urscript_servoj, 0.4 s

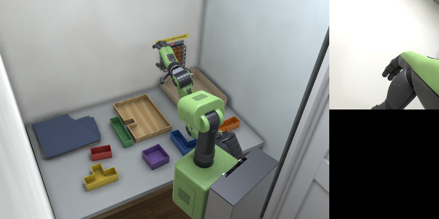R joints 52 24 122 -79 21, 615 -308 440, 84 -21 -49, 45 -23 86, 67, tips 15 5 124, 21 87 126, 4 87 125, -12 88 121. Torso joints 597. Base. Camera -398 644 1305, 53 -54 -65, -69 -72 2
servoj([0.9070, 0.4261, 2.1340, -1.3854, 0.3621])
rq_move(77)
set_thumb([0.015, 0.005, 0.124])
set_index([0.021, 0.087, 0.126])
set_middle([0.004, 0.087, 0.125])
set_ring([-0.012, 0.088, 0.121])
set_torso([0.597])
set_base([0.000, 0.000, 0.0000])

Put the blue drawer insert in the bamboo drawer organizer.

servoj([0.4864, 0.7762, 2.2447, -0.9239, 0.7228])
rq_move(78)
set_thumb([0.015, 0.006, 0.124])
set_index([0.021, 0.088, 0.126])
set_middle([0.004, 0.088, 0.125])
set_ring([-0.013, 0.088, 0.121])
set_base([0.000, 0.000, -0.0004])
